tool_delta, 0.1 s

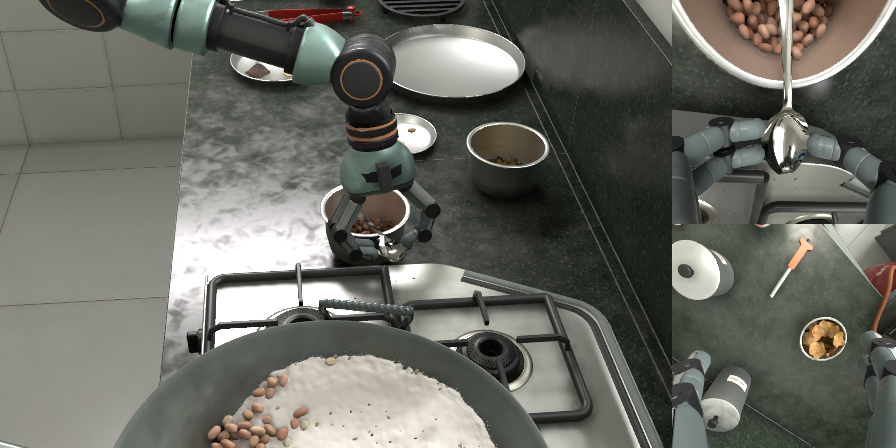R -391 478 146, 0 100 0, 65 0 76, 126, tips 0 -75 146, 12 74 147, -12 74 147. L 62 723 832, 14 97 -22, 97 -9 23, 32, tips 0 27 130, 12 -22 130, -12 -23 130. Camera 800, 0 63 78, 100 0 0

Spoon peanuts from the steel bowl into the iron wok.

R500500500 L499501497500501500485t500495498i500503499m500503499
